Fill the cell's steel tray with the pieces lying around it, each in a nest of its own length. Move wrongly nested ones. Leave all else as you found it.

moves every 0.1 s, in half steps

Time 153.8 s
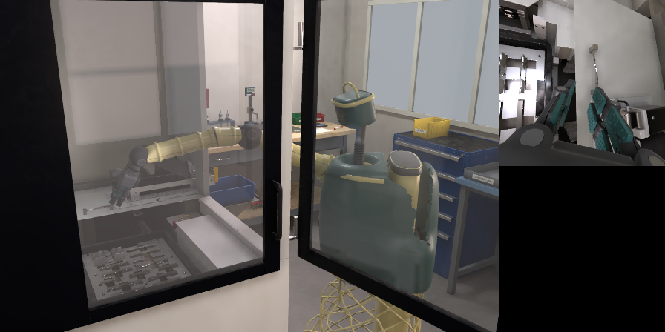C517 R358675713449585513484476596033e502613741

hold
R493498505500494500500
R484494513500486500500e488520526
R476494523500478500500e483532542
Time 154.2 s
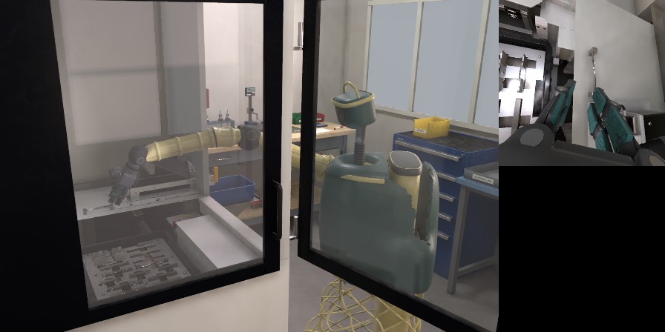C517 R355674714448585509477476594033e501615743

R470494528500474500500
R470492524500474500500
R475492519500478502500
R482496515500484502500
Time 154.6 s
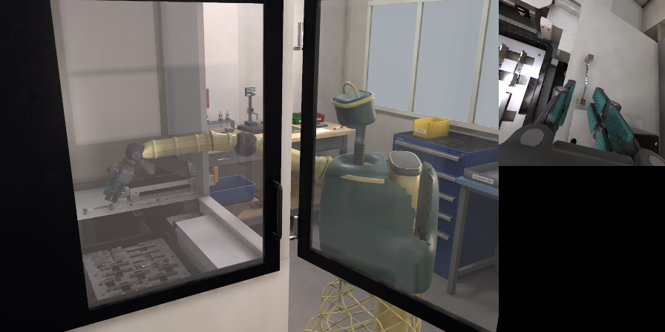C517 R349673719447585500461476589033e497624749

R488496512500490500500
R493498507500492500500
R494498503500494502500
R496496503
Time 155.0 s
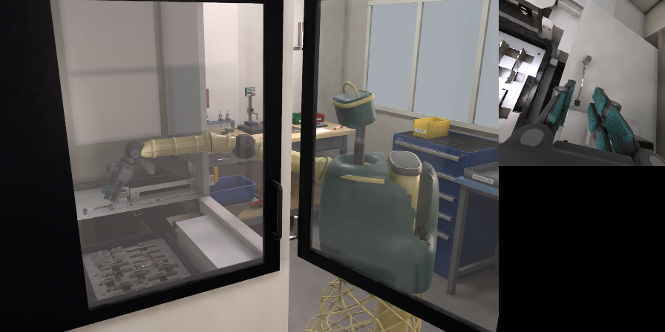C517 R348673721447585497456476587033e496627750

hold
hold
hold
R496516501
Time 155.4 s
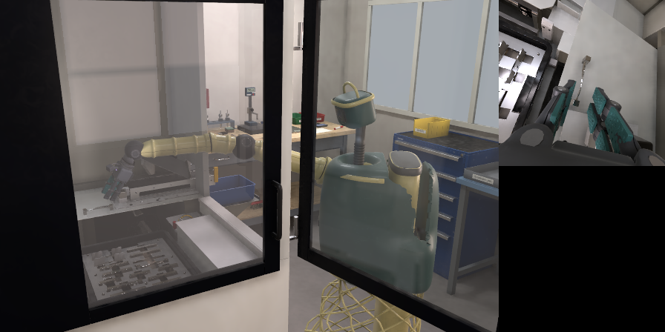C517 R347673721447585497456476587033e496627749

R490530502500498500500
R488540500
R492538499
R498528498500500500500
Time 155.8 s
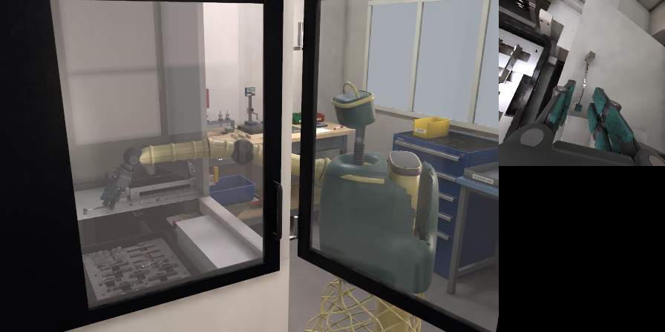C517 R346681721447585496455476586033e494633749

R500518500
R500508500
hold
hold
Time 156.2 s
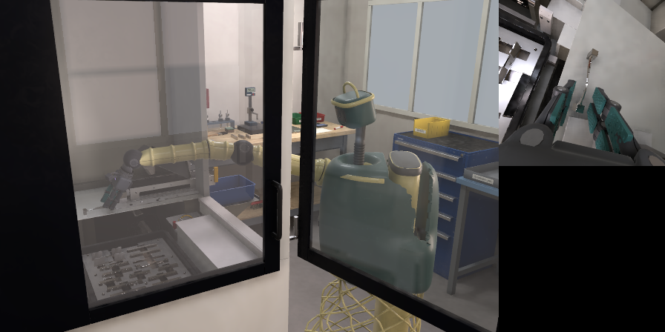C517 R345683721447585496455476586033e494634749

R500498500500500500467
R500500500
hold
hold
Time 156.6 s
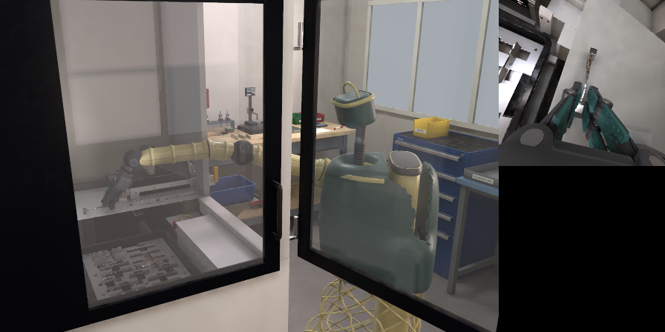C517 R345683721447585496455476586013e494634749

R500496500
R502484500
R506470497
R520468486498500500500
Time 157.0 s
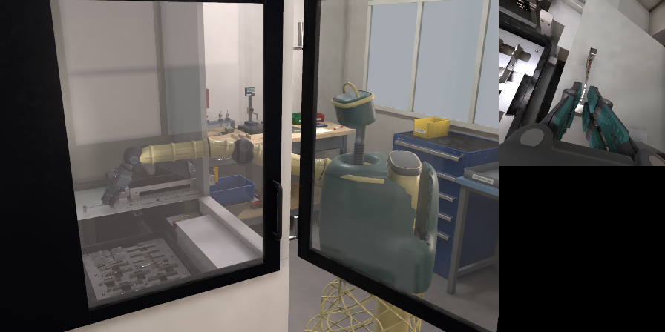C517 R346679721447585496455476586013e494633749

R536476471496500499500
R557494457495500497500
R575512444493500495500e536414530
R585524438491498494500e537420524
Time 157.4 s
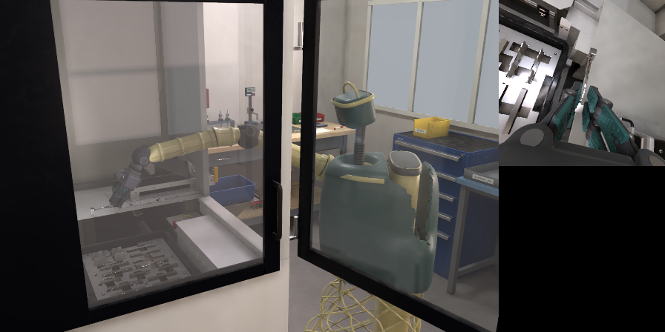C517 R359679711448585493456480587013e500616755

R586530436491498494500
R583540439491500494500
R579544439491500494500
R579548439491498494500
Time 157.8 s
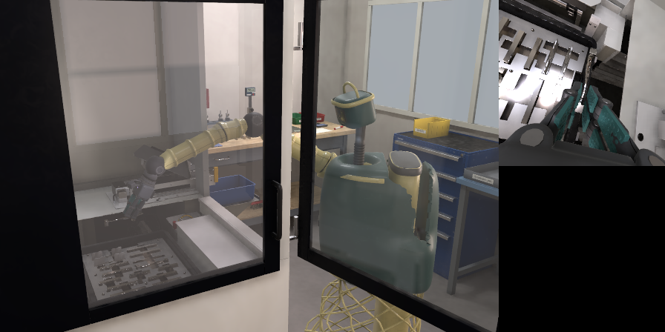C517 R377688697451587487455487588013e507604758

R579550439491498495500e519468491
R577552440491500495500e517470483
R577552440493500495500e515476479
R571550445493498493500e513480479
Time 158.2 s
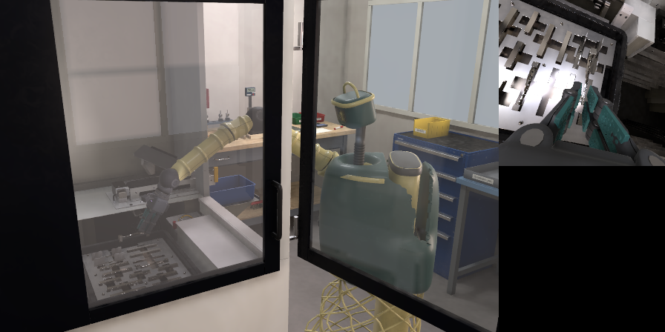C517 R392698686453587483454493589013e511597754

R567548452493498495500e508484478
R557546457493500495500e506490479
R547542465e504496479
R534532474497500496500e501498484
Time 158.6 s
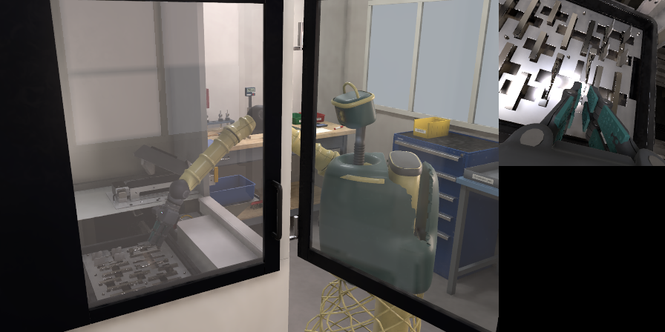C517 R405709676456587479454498589013e513594749

R525526481
R514520489498500500500
R507514495498500500500
hold
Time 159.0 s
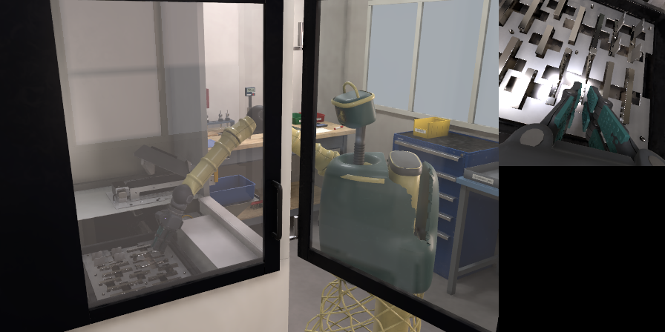C517 R408713674457587478454500589013e513594746

hold
hold
hold
R500500500
R500504500
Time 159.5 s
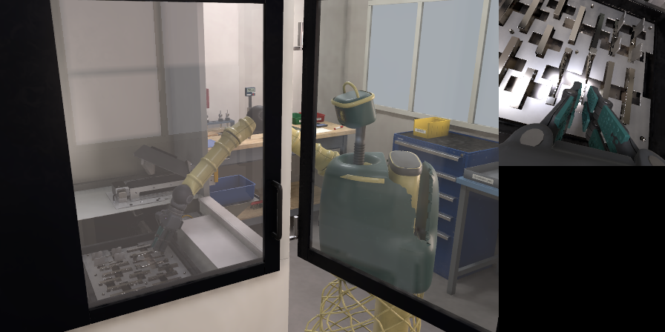C517 R408713674457587478454500589013e512594747

R502508500498502500500
R502510500
R502510500500500500500
R500512500
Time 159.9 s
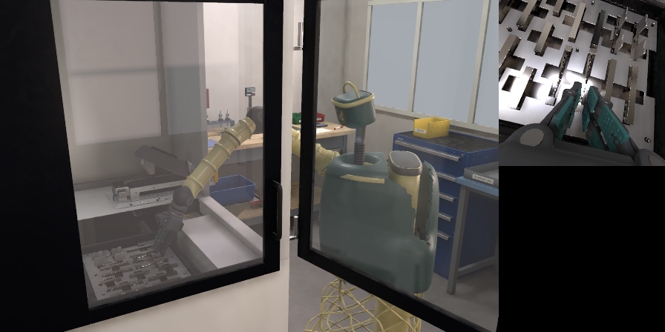C517 R408715674457587477455501589013e512595746

R500512500
R500510500
R502510500
R500510500500500500514
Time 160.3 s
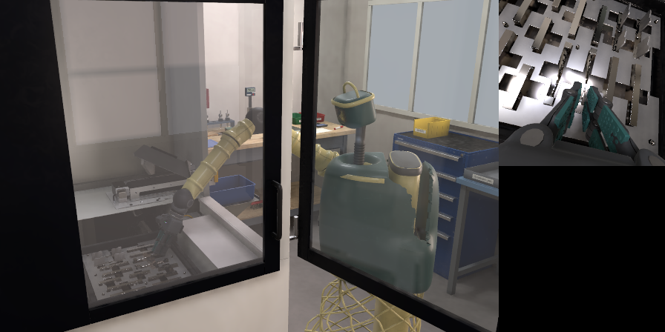C517 R408717674457587478455501589013e511596745

hold
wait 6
R500502500
hold
hold
